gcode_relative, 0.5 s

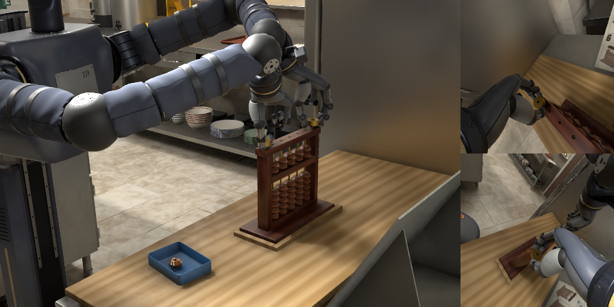R 553 42 231, 0 0 -100, -25 97 0, 21, tips 15 32 123, 24 68 125, 6 69 125, -10 40 63, -21 39 57. L 592 218 230, 0 0 -100, -59 -80 0, 22, tips 16 -28 124, 23 -66 125, 6 -65 124, -10 -40 64, -21 -39 58. Base. Camera 1025 -986 614, -44 83 -34, 89 46 -3

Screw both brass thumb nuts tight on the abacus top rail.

T1 G91 G1 X-1.3 Y0.3 Z0.3 A0.1 B-0.3 C-50.8 S5.4
T1 M100 (thumb) -0.2 1.4 -0.1
T1 M100 (index) -0.3 -4.9 -1.3
T1 M100 (middle) 0.1 -3.4 -0.3
T1 M100 (ring) 0.1 0.0 -4.3
T1 M100 (little) 0.0 0.8 -4.0
T2 G91 G1 X-0.1 Y0.3 Z0.2 A0.1 B-0.2 C-50.8 S5.5
T2 M100 (thumb) -0.5 -2.7 -0.2
T2 M100 (index) 0.3 4.1 -0.3
T2 M100 (middle) 0.2 2.8 -0.1
T2 M100 (ring) 0.1 0.1 -3.8
T2 M100 (little) 0.3 -0.5 -3.6
